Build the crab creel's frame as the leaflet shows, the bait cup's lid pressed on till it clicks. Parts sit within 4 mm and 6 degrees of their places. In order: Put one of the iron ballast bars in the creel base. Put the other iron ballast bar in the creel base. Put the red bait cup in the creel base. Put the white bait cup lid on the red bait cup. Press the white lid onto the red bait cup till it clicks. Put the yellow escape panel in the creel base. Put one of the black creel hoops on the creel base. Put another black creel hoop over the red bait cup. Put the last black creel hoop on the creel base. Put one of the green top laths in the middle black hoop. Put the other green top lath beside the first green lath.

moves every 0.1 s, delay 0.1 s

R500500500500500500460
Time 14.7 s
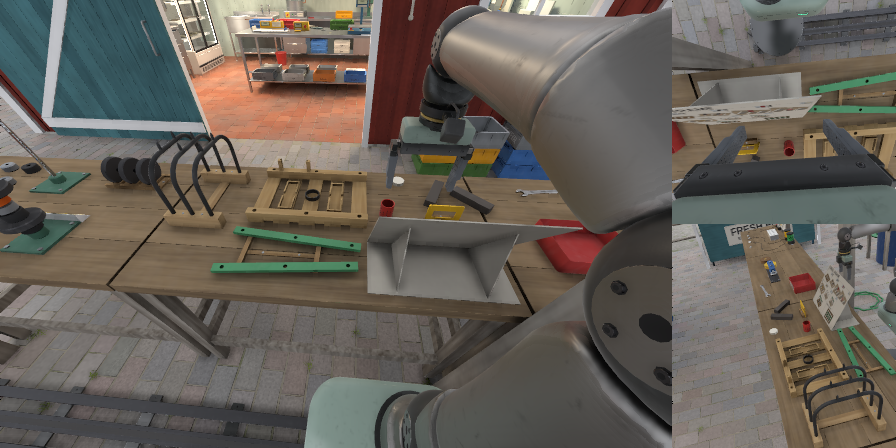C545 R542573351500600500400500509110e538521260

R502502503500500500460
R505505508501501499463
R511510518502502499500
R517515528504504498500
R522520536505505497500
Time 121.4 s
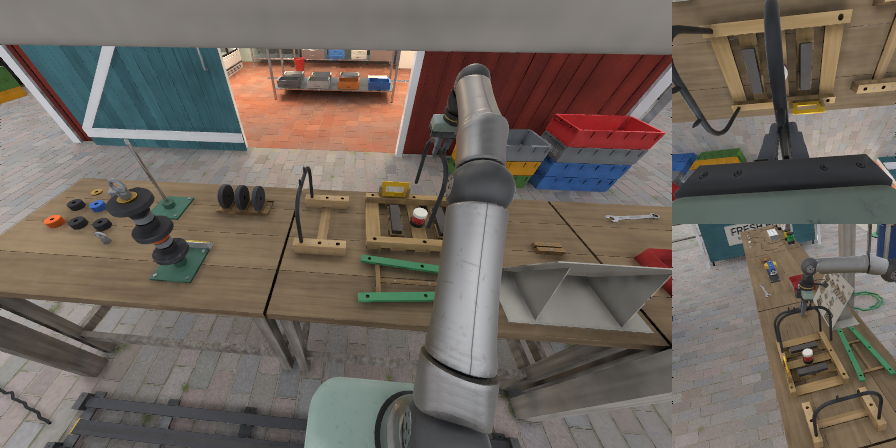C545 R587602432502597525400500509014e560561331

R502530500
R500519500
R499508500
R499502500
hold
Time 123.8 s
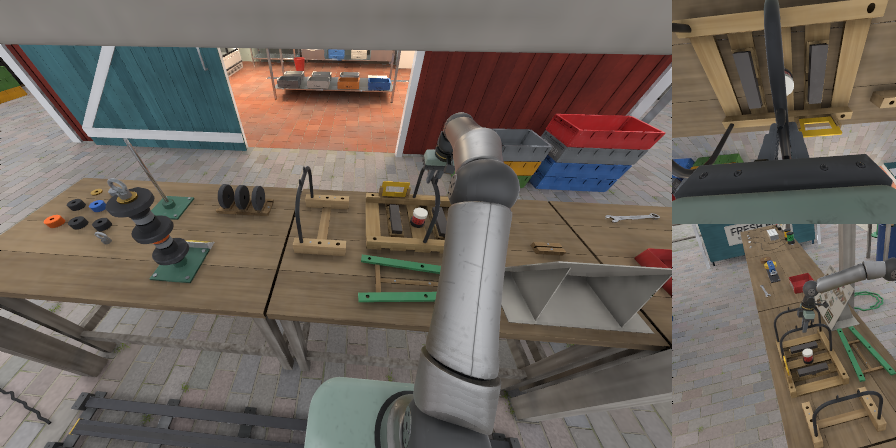C545 R589628432503597525400500509014e560560331

hold
hold
hold
hold
R500493500
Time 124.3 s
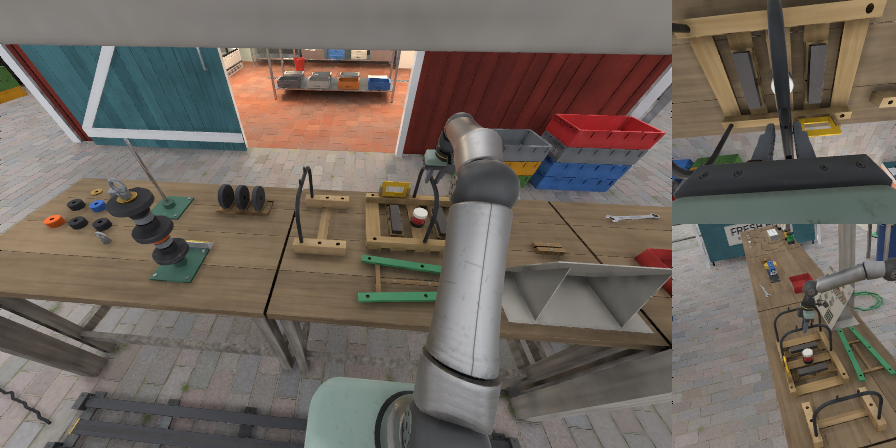C545 R589628432502597525400500509025e561560331

R500485500
R500473500
R498465500500500500513
R488469500501500500500
R476480500502500499500
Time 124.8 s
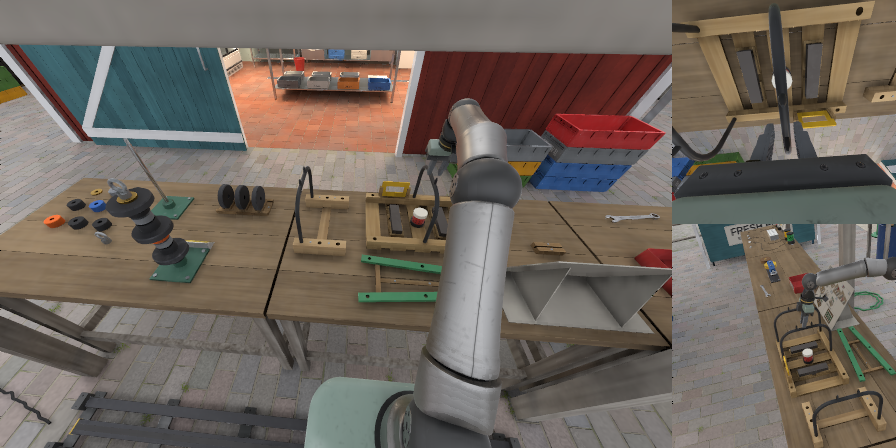C545 R588617432502597525400499509038e560559330

R462489500
R452495500502500500500
R447498500502500500500
R446497500502500500500
R445497500502500500500
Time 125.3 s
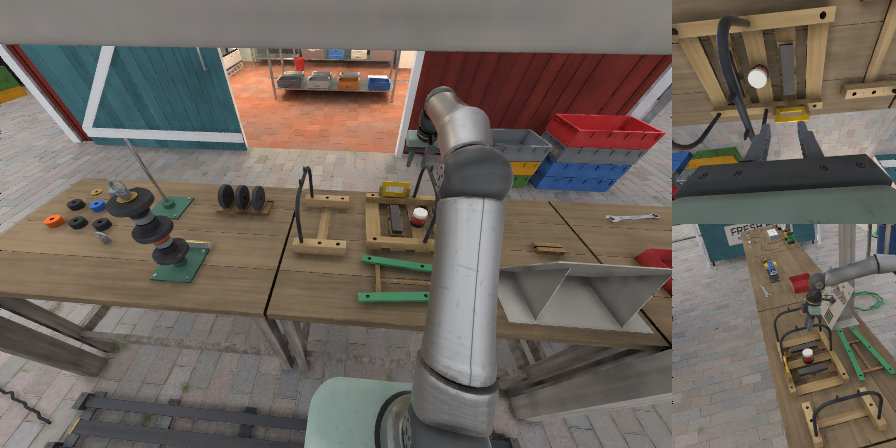C545 R567611432503596529400500509038e549551326

R445498500502500500500
R445497500503500500500
R445497500
R445498499502500500500
R445498500502500500500
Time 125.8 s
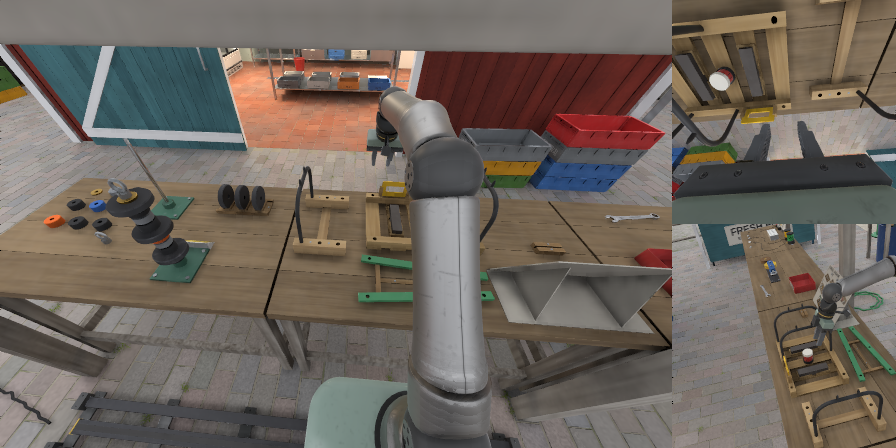C545 R536609432503594533400500509038e535547323

R446497500502500500500
R446497501503500500500
R446498500
R445498500502500500500
R445498501502500500500
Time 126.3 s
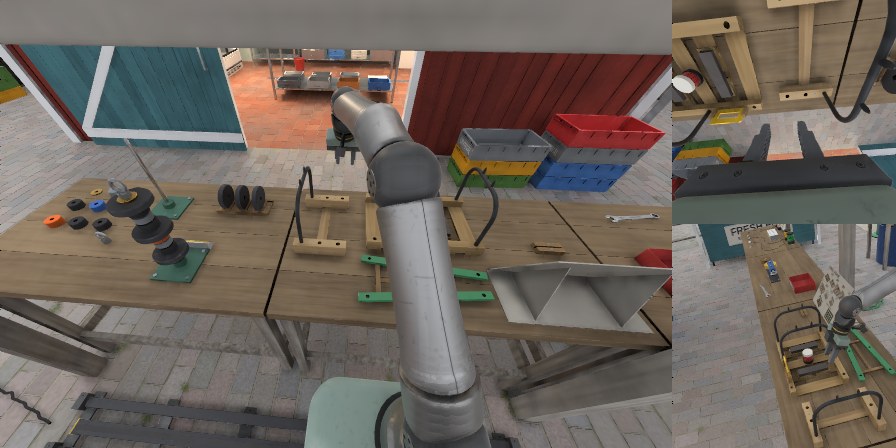C545 R506608433504593537400500510038e522549322

R446497500503499500500
R448498500
R453501500502500500500
R465512500502500500500
R479521500502500500500
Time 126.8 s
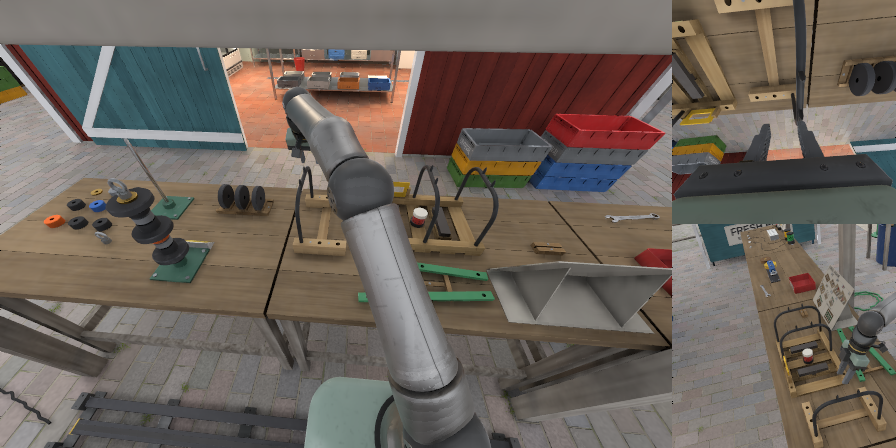C545 R477607433504591541400500509038e507557325

R491521501
R497517500
R501509499
R501503500
hold
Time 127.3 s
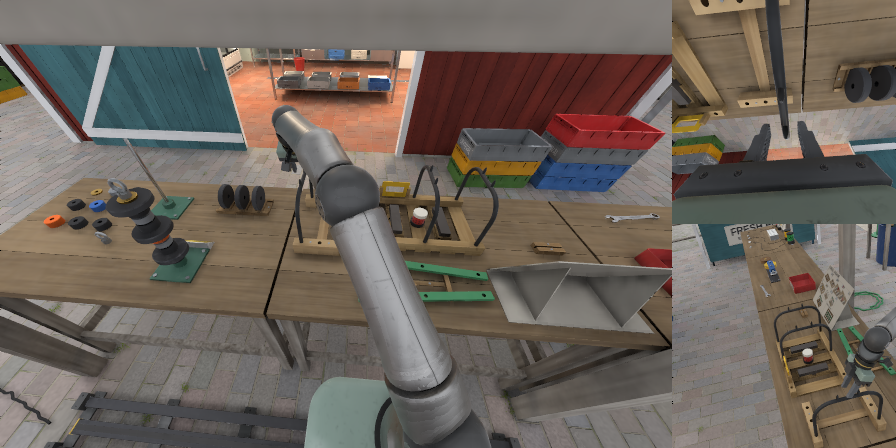C545 R471616433504590542400500509038e504558325

hold
hold
R500505500
R499512501
R499521501
R499527500
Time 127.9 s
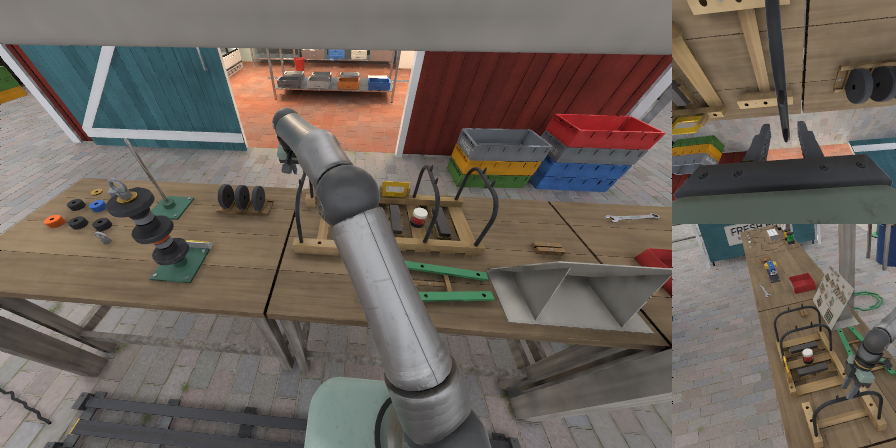C545 R471618433504590542400500509038e504559325

R500523500e494504501
R500514500
R500506500
hold
hold
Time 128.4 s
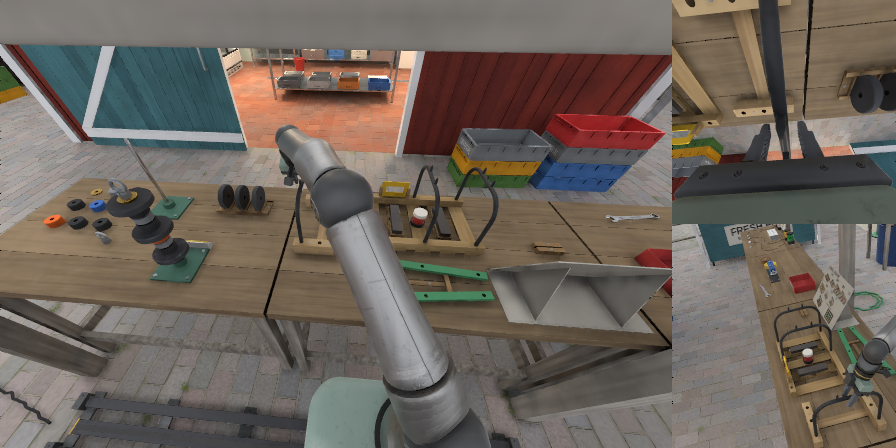C545 R471628433504590542400500509038e502561325

R500500500499500499462
hold
R500500500500500500500
hold
hold
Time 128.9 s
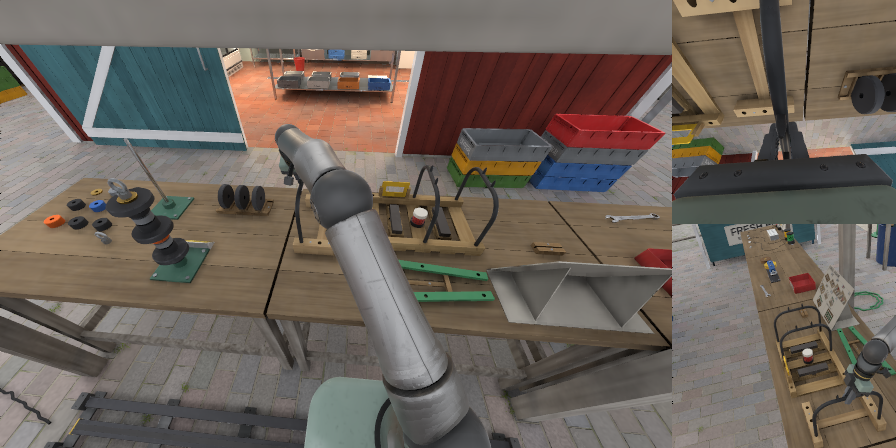C545 R471628433504591542400500509014e502561326

hold
R500494500
R500487500
R500476500
R501467500
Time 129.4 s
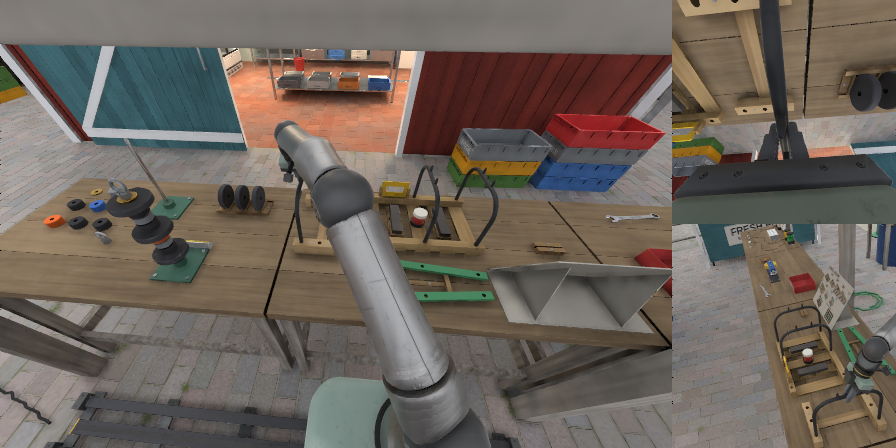C545 R471625433504591542400500509014e502561326

R507467500
R515474501
R529485502
R541493503
R548496503
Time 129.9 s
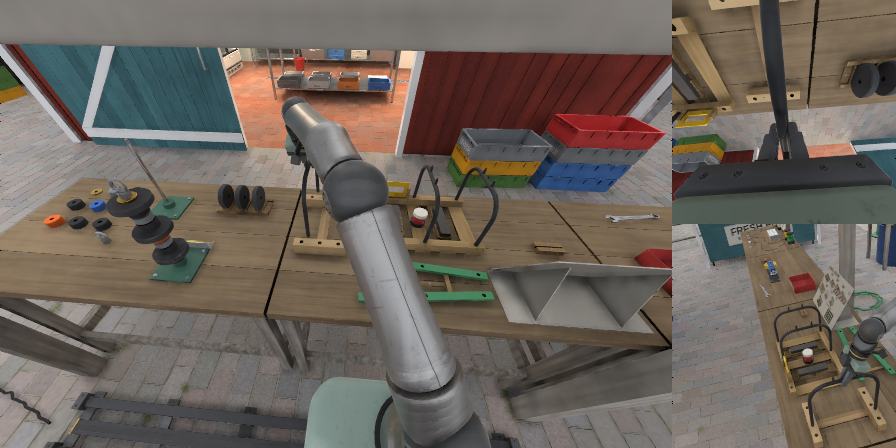C545 R480611434504591542400500509014e507556324

R550496503
R551495502
R551496502
R550496503
R550496503
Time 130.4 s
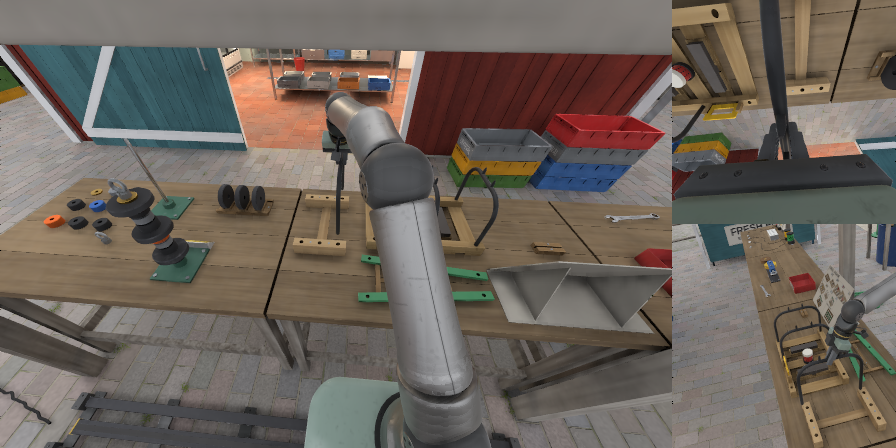C545 R508609435504591542400500509014e520548322

R551496503
R550496503
R546498503
R541501502
R528512502
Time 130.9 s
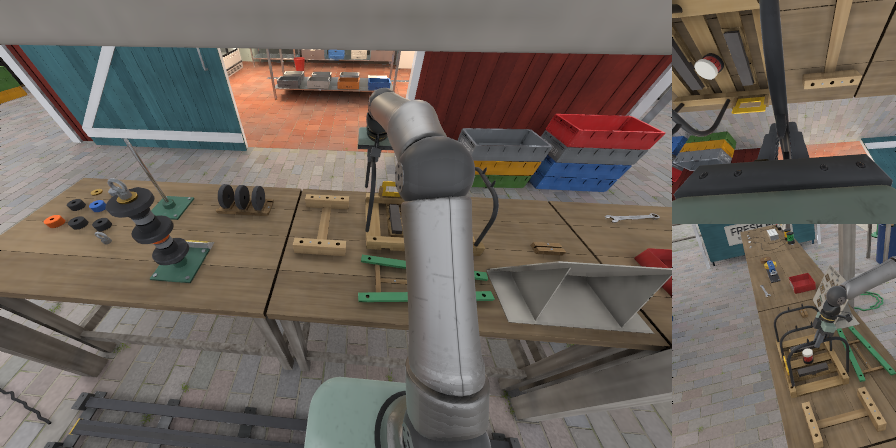C545 R535608436504591542400500509014e533546321

R515521501
R506521500
R502514500
R500507500
hold
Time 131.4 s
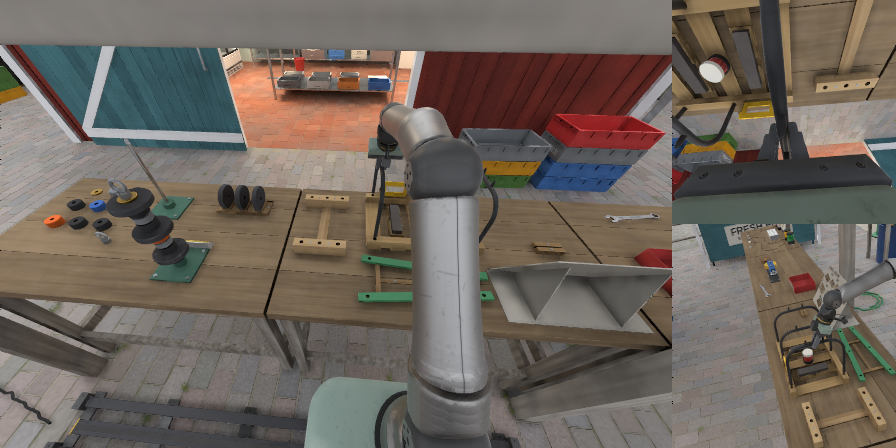C545 R541616437504591542400500509014e536547323

hold
hold
R500500500
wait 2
R500502500
R500504500
R500506500
R500507500
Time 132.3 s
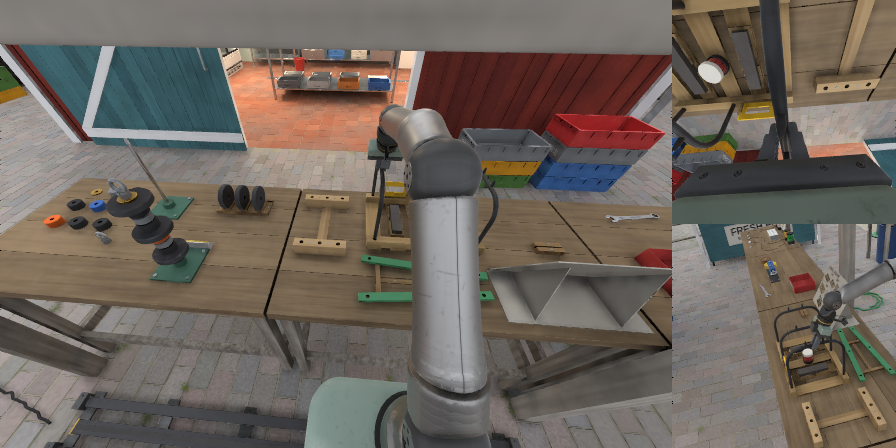C545 R541617437504591542400500509014e536547323

R500508500
R500510500
R500514500
R500516500
R500514500
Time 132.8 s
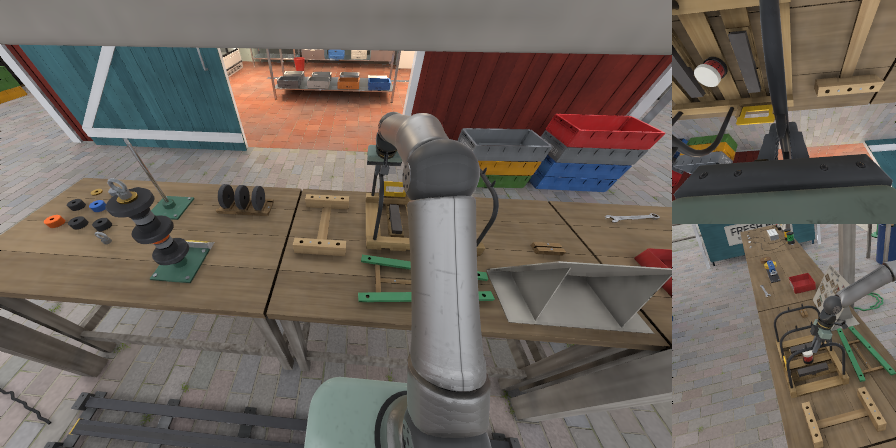C545 R541623437504591542400500509014e536549324

R500510500
R500505500
hold
hold
hold
R500501500500500500511
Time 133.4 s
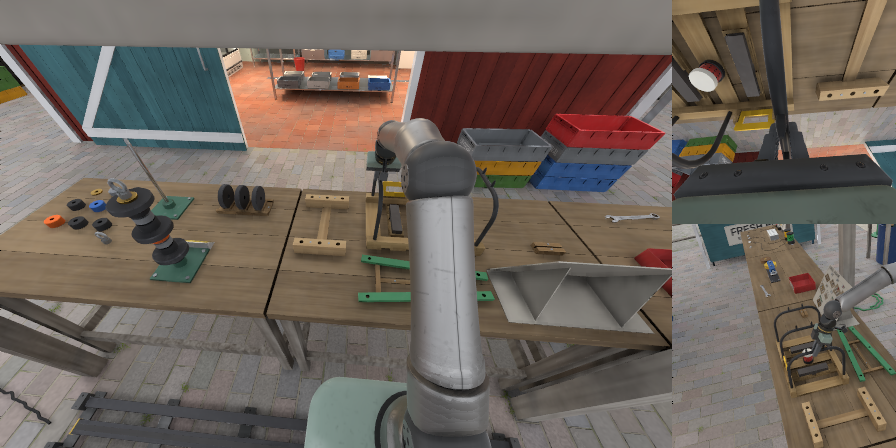C545 R541627437504591542400500509014e536549325

hold
hold
hold
hold
hold
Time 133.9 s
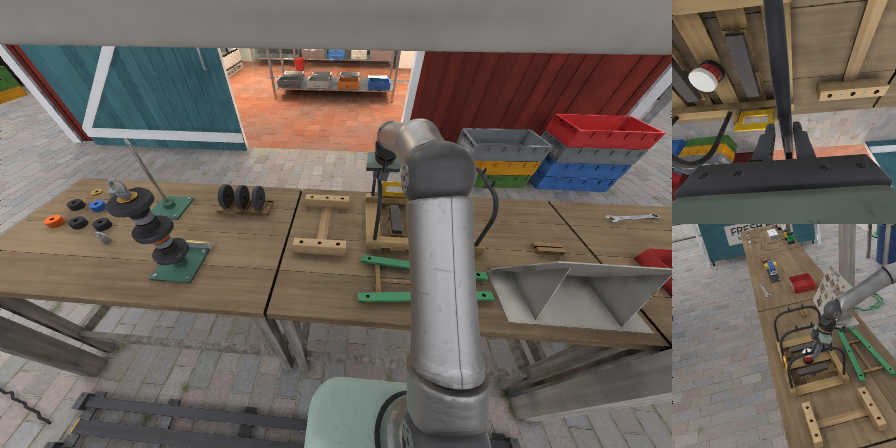C545 R541628437504591542400500509025e536550325

R500493500
R500485500
R500474500
R501465499500498499519
R503466495499494497500
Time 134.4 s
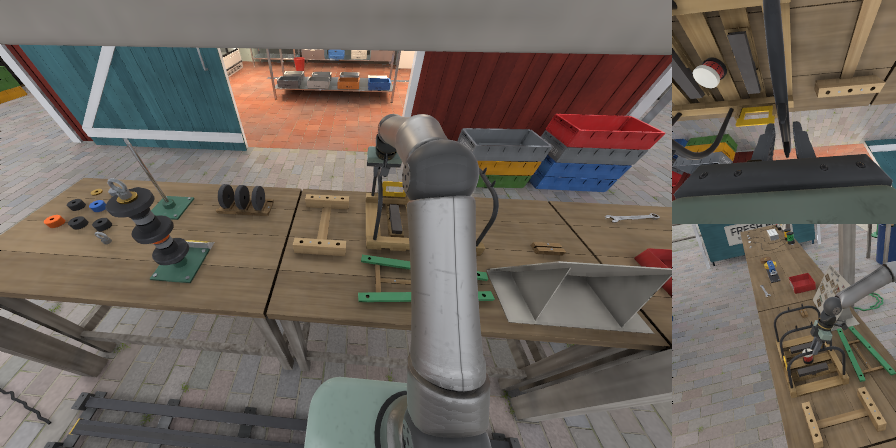C545 R541621437504591542400500509025e536548324

R505473489499490495500
R509485480499488494500
R513497470499487493500
R516507465499485493500
R517512462498484493500
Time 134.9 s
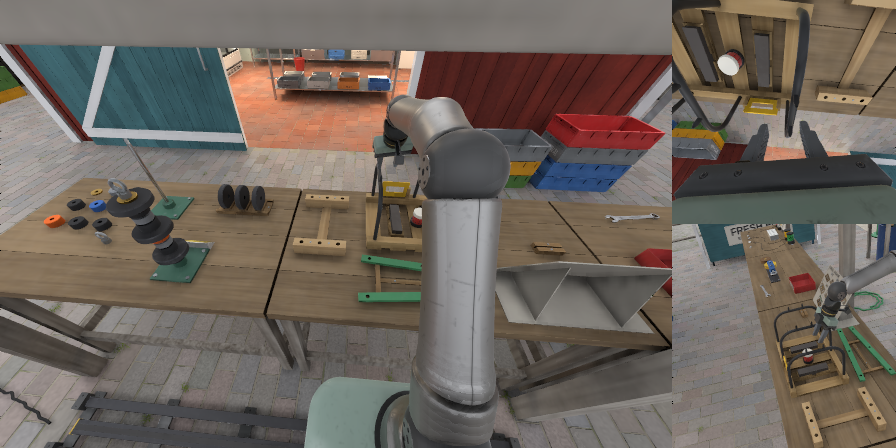C545 R545610428505591542401510491044e539540315

R518514460498484492500
R517514460498484492500
R517515461498483492500
R518518462498483492500
R516521463498484493500
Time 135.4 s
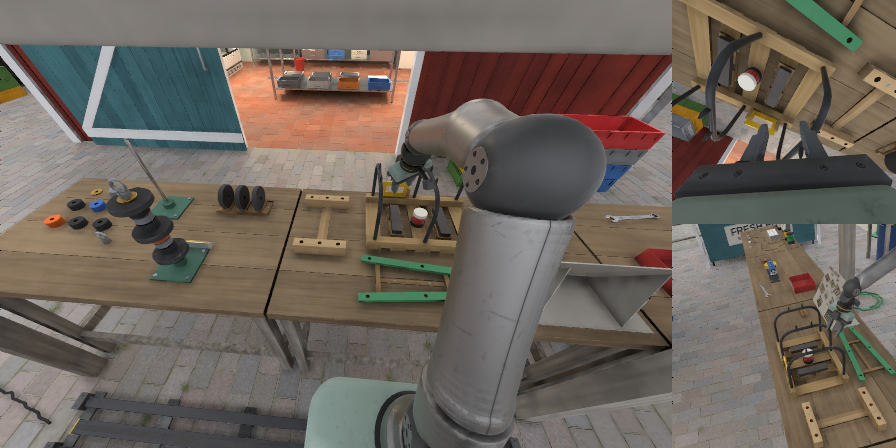C545 R555617406506591541411523460044e544530299

R516523465498484493500
R515526467498483492500
R514530469498483492500
R512534473498484493500
R511537477498484493500
